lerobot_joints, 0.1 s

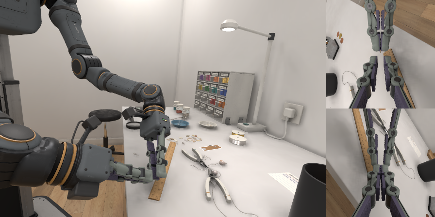R joints 36 -9 30 68 -50 34, 642 57 52, 40 81 -43, 77 -4 64, 0. L joints 24 2 57 49 -54 -125, 650 100 46, 50 -59 -63, -77 2 -63, 11. Torso joints 757. Camera 822 -195 272, -48 85 -22, 86 51 7
{"right_j1.pos": 36.0, "right_j2.pos": -8.7, "right_j3.pos": 30.0, "right_j4.pos": 67.8, "right_j5.pos": -49.9, "right_j6.pos": 34.4, "right_grip.pos": 0, "left_j1.pos": 24.0, "left_j2.pos": 2.0, "left_j3.pos": 57.4, "left_j4.pos": 49.3, "left_j5.pos": -54.5, "left_j6.pos": -125.1, "left_grip.pos": 10, "t1.pos": 757.3}

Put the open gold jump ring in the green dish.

{"right_j1.pos": 36.0, "right_j2.pos": -8.7, "right_j3.pos": 30.0, "right_j4.pos": 67.8, "right_j5.pos": -49.9, "right_j6.pos": 34.4, "right_grip.pos": 0, "left_j1.pos": 23.6, "left_j2.pos": 1.5, "left_j3.pos": 58.3, "left_j4.pos": 48.4, "left_j5.pos": -54.5, "left_j6.pos": -124.9, "left_grip.pos": 10, "t1.pos": 757.3}
